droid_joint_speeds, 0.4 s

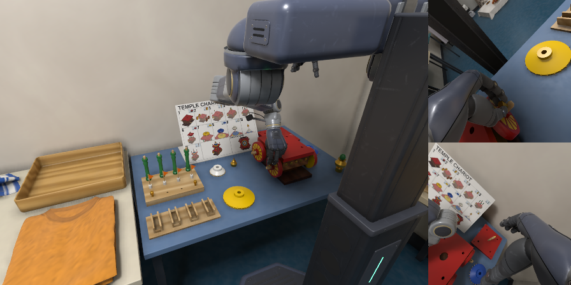R joints 62 80 -54 119 73 -98 36, 433 -231 403, 0 0 -100, 99 17 0, 96, tips 15 -12 123, 21 106 124, 4 106 125, -13 107 122, -28 104 102. L joints -14 68 -104 48 110 -91 -133, 346 -51 60, 1 3 -100, 97 -25 0, 5, tips 14 -36 124, 23 -56 125, 6 -57 124, -10 -43 56, -22 -42 51. Torso joints 658. Base. Camera -343 458 625, 82 -30 -49, -35 -94 -2

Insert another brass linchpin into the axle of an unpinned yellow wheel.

[0.09, -0.04, -0.06, -0.63, -0.05, 0.26, -0.68, 0.00, 0.000, 0.000, 0.000, 0.000, 0.000, 0.000, 0.000, 0.000, 0.000, 0.000, 0.000, 0.000, 0.000, 0.000, 0.000, 0.00, -0.01, 0.00, 0.00, 0.00, 0.01, -0.01, 0.84, -0.001, 0.029, 0.005, 0.002, -0.027, 0.003, 0.000, -0.024, 0.003, 0.000, 0.001, 0.003, 0.000, 0.000, 0.000, 0.003, 0.000, 0.000, 0.000]
